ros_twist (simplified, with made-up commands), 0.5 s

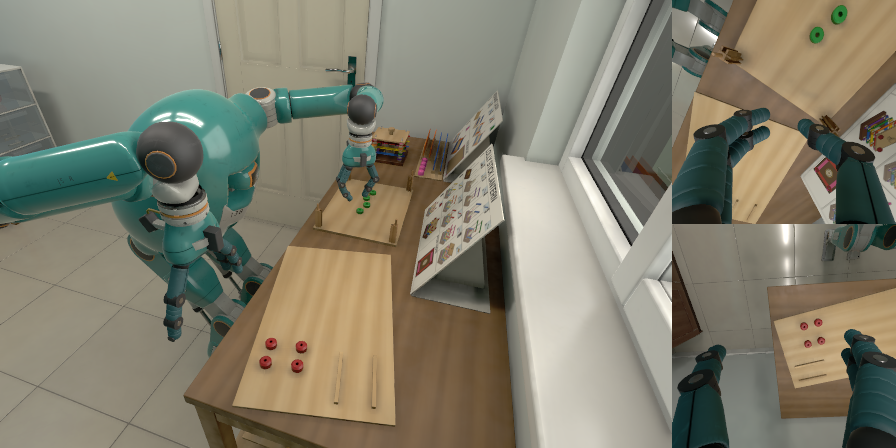R 365 -471 251, 0 0 -100, 0 100 0, 126, tips 0 -75 146, 12 74 147, -12 74 147. L 461 75 157, 0 1 -100, 84 54 1, 30, tips 0 24 146, 12 -23 147, -12 -23 147. Base. Camera 673 -791 666, -25 78 -57, 95 32 3

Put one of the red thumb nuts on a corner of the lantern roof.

right_twist: {linear: {x: 0.000, y: 0.000, z: 0.000}, angular: {x: 0.00, y: 0.00, z: 0.00}}
right_gripper: {position: 0.126}
right_thumb: {thumb_x: 0.000, thumb_y: 0.000, thumb_z: 0.000}
right_index: {index_x: 0.000, index_y: 0.000, index_z: 0.000}
right_middle: {middle_x: 0.000, middle_y: 0.000, middle_z: 0.000}
left_twist: {linear: {x: 0.008, y: -0.236, z: -0.042}, angular: {x: -0.01, y: 0.00, z: 0.23}}
left_gripper: {position: 0.030}
left_thumb: {thumb_x: 0.000, thumb_y: 0.000, thumb_z: 0.000}
left_index: {index_x: 0.000, index_y: 0.000, index_z: 0.000}
left_middle: {middle_x: 0.000, middle_y: 0.000, middle_z: 0.000}
cmd_vel: {linear: {x: 0.000, y: 0.000}, angular: {z: 0.000}}
